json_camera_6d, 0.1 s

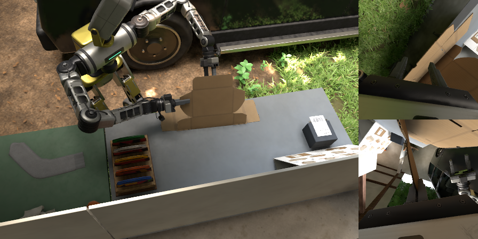R 39 -92 1472, 97 -16 18, -23 -43 87, 2. L 176 -224 1676, 11 96 24, 53 15 -84, 55. Base. Camera 2146, 5 -50 -87
{"right": {"position": [0.039, -0.092, 1.472], "rotation": [0.060, 0.890, 0.452, -0.232, -0.427, 0.874], "gripper": 0.002}, "left": {"position": [0.176, -0.224, 1.676], "rotation": [0.842, -0.217, 0.493, 0.528, 0.154, -0.835], "gripper": 0.055}, "base": [0.000, 0.000, 0.000]}

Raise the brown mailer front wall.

{"right": {"position": [0.042, -0.077, 1.457], "rotation": [0.013, 0.813, 0.582, -0.162, -0.573, 0.804], "gripper": 0.000}, "left": {"position": [0.177, -0.217, 1.673], "rotation": [0.883, -0.192, 0.428, 0.457, 0.147, -0.877], "gripper": 0.055}, "base": [0.000, 0.000, 0.000]}
